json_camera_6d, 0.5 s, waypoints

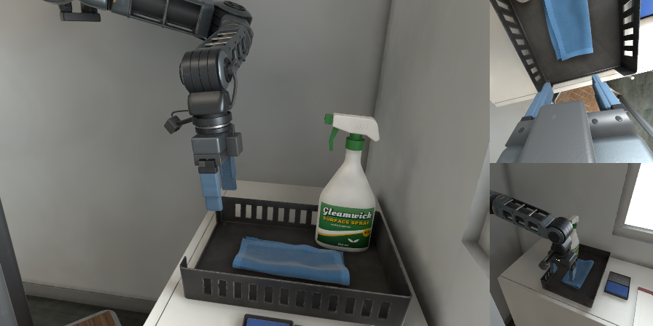R -43 57 652, 10 94 33, -26 35 -90, 78. Camera 410, 2 -93 -36
{"arm": {"position": [-0.043, 0.057, 0.652], "rotation": [0.961, 0.000, -0.278, -0.261, 0.346, -0.901], "gripper": 0.078}}

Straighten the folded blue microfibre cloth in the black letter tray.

{"arm": {"position": [-0.078, 0.007, 0.629], "rotation": [0.929, -0.250, -0.272, -0.176, 0.348, -0.921], "gripper": 0.090}}
